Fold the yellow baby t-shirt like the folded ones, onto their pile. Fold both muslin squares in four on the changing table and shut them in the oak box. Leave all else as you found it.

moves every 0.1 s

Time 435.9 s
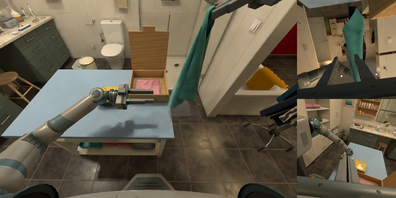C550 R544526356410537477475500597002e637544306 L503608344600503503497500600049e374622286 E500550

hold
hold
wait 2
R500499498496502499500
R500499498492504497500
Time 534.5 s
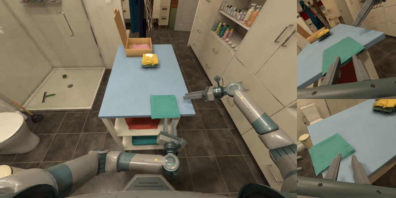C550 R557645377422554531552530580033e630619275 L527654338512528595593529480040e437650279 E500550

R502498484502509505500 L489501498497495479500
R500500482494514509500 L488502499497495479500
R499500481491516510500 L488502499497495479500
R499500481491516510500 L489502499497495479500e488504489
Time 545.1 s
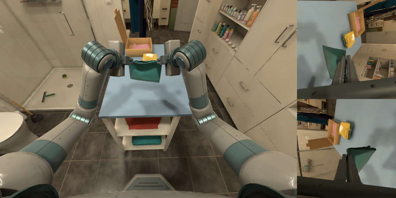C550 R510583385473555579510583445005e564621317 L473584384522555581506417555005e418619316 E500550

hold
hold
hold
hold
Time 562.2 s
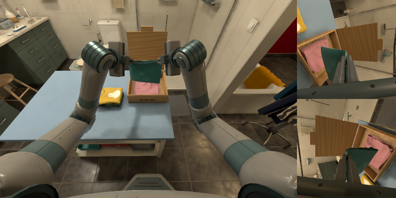C550 R510583385473555579510583445005e564621317 L473584384522555581506417555005e418619316 E500550

hold
hold
hold
hold
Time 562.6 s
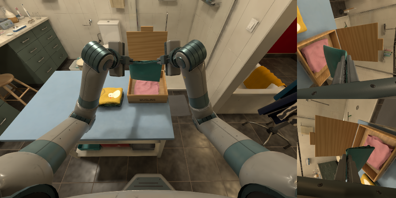C550 R510583385473555579510583445005e564621317 L473584384522555581506417555005e418619316 E500550

hold
hold
hold
hold
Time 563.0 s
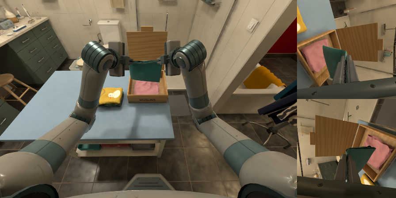C550 R510583385473555579510583445005e564621317 L473584384522555581506417555005e418619316 E500550

hold
hold
hold
hold
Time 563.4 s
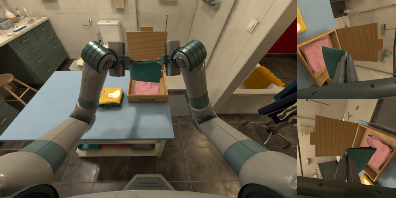C550 R510583385473555579510583445005e564621317 L473584384522555581506417555005e418619316 E500550

hold
hold
hold
hold
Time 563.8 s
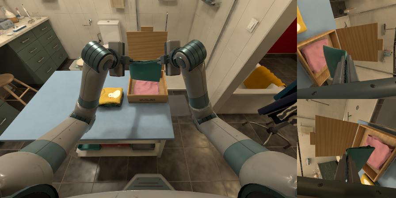C550 R510583385473555579510583445005e564621317 L473584384522555581506417555005e418619316 E500550

hold
hold
hold
hold
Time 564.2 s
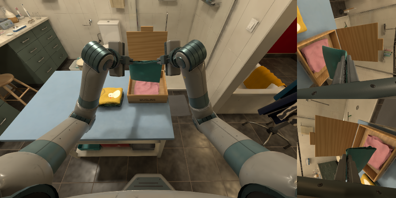C550 R510583385473555579510583445005e564621317 L473584384522555581506417555005e418619316 E500550

hold
hold
hold
hold
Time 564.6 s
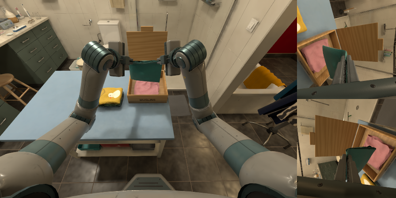C550 R510583385473555579510583445005e564621317 L473584384522555581506417555005e418619316 E500550

hold
hold
R502500509499500500500e510494504 L502500509499500500500
R503500519498500500500e519487508 L503500519498500500500
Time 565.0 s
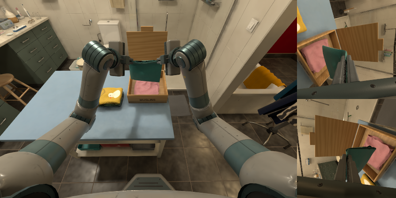C550 R510583385473555579510583445005e565621317 L473584384522555580506417555005e418619316 E500550

R505501527498501500500e526480512 L504501528497501500500
R505501529498501500500e527478512 L505501530497501500500
R505502529498501500500e527479511 L505501529498501499500
R504501528497500500500e525476511 L504500528498501499500
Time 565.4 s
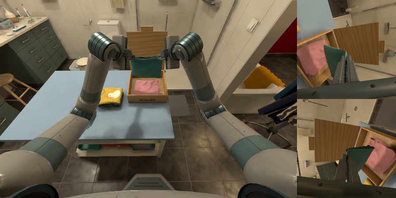C550 R511584396474558577509581442005e573614321 L475584396523558578507419559005e420616319 E500550

R504501528497500500500e523476511 L504501528498501499500
R503502528497500500500e522475511 L503502528497501500500
R503504527497500500500e520476510 L502503527497500500500
R502505526497500500500e517477509 L501504526497500500500
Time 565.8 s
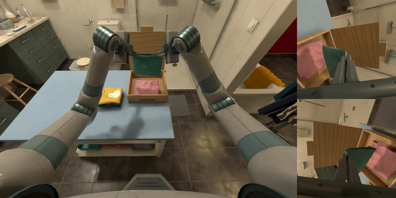C550 R512586406474561575509579439005e581605325 L476586405524561575507422562005e421612321 E500550

R502506525497500500500e510481508 L501506525497500500500
R500506524497500500500 L500506525497500500500
R500507524497500500500 L500508524497500500500
R499508524497500500500 L499509524497500500500
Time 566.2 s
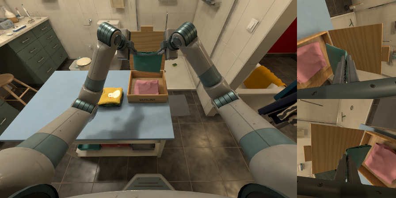C550 R512588415474564572509576436005e582600328 L476588414524564573507424565005e422609324 E500550

R500510523496500500500 L500510523497500500500
R500512521496500500500 L500512521496500499500
R500514519496500500500 L500514519496500499500
R500517517496500500500 L499517517496500500500
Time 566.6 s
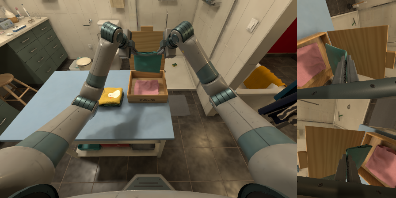C550 R512593423474568569509573432005e580598329 L476593422524568570507427568005e424606325 E500550

R499519514496500500500 L499519514496500500500
R500521511496500500500 L499520511496499500500
R500521508497500500500 L500521508496499500500
R500521506497500500500 L500521506497500500500
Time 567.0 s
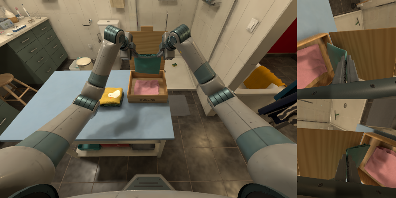C550 R512600427474571566509570429005e578598329 L476600426524571566507431572005e425606326 E500550

R500520504497500500500 L500521504497500500500
R500520503497500500500 L499520503497500500500
R500520501497500500500 L499519502497500500500
R500519500 L500518501497500500500
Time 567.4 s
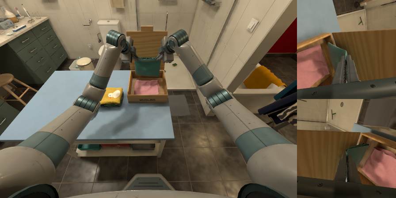C550 R512608428474573563509567426005e577600329 L476608428524573564507433574005e425607325 E500550

R500512500498500500500 L500513499
hold
R500500499
hold
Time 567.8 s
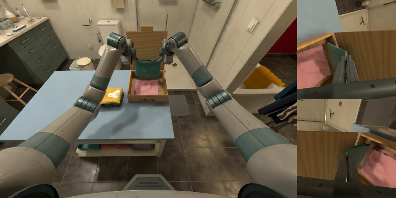C550 R512610428474574562509566425005e577601328 L476610428524574563507434575005e425609324 E500550

hold
hold
hold
hold
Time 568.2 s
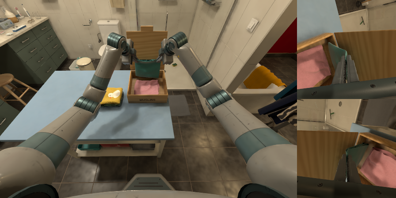C550 R512610428474574562509566425005e577601328 L476610428524574563507434575005e425608324 E500550

hold
hold
hold
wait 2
R500503494499500499500 L500503495499500500500
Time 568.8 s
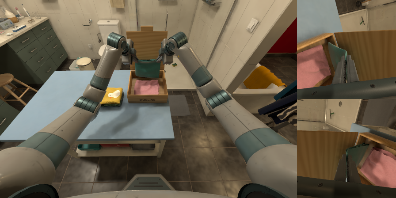C550 R512610428474574562509566425005e577601328 L476610428524574563507434575005e425608324 E500550

R500508490498500499500 L500507490498500500500
R500511486497500500500 L500511486497500500500e503509494
R500512486497500500500 L500512485497500500500
R500512486497500500500 L500512486496500500500
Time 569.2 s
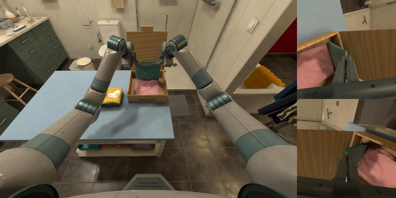C550 R512614425474576560509564424005e577603327 L476614424524576561507436577005e425611323 E500550

R500512486496500500500 L500512487496500500500
R500512487496500500500 L500511487496500500500
R500511487496500500500 L500511487496500500500
R500511487496500500500 L500511486496500500500
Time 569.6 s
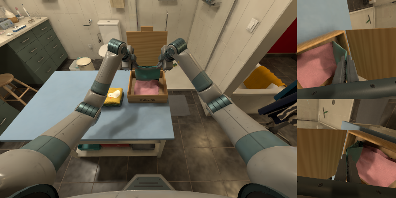C550 R512618420474578557509561421005e578606325 L476618420524578557507440579005e425614321 E500550

R500511486496500500500 L500512486496500500500
R500512486495500500500 L500513486495500500500
R500513486495500500500 L500513486495500500500
R500514485495500500500 L500513485495500500500
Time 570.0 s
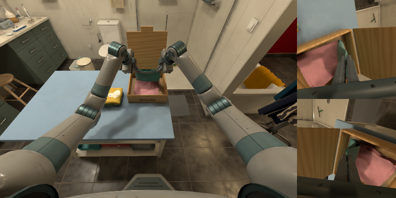C550 R512622417474581553509557418005e579608324 L476622416524581554507443582005e425616319 E500550

R500514484495500500500 L500514484495500500500
R500514484495500500500 L500514484495500500500
R500514484495500500500 L500514484495500500500
R500515484495500499500 L500515484495500500500
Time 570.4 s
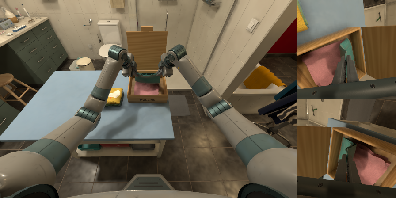C550 R512628411474584548509552415005e579610322 L476628411524584549507449586005e424618317 E500550

R500516483495500499500 L500516483495500500500
R500515483495500500500 L500515483495500500500
R500515483494500500500 L500514483495500500500
R500515484494500500500 L500515484494500500500
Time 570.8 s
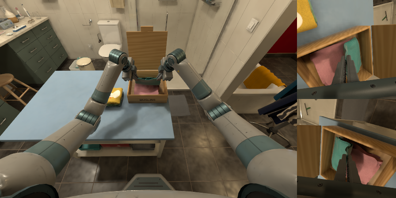C550 R513634406475587543509546412005e580613320 L476634405524587544507454588005e424621315 E500550

R500515484494500500500 L500516484494500500500
R500515484495500500500 L500515485495500500500
R500514485495500500500 L500514485495500500500
R500513485495500500500 L500513485495500500500
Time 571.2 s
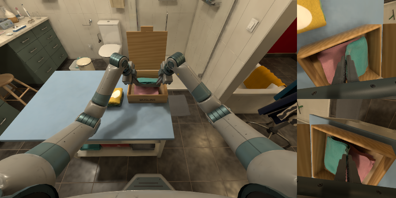C550 R513639401475589538509541409005e580615318 L476639400524589538507459591005e424624313 E500550

R500513486495500500500 L500513485495500500500
R500513486495500500500 L500513486495500500500
R500513486495500500500 L500513486495500500500
R500513486495500500500 L500513487495500500500e504506495
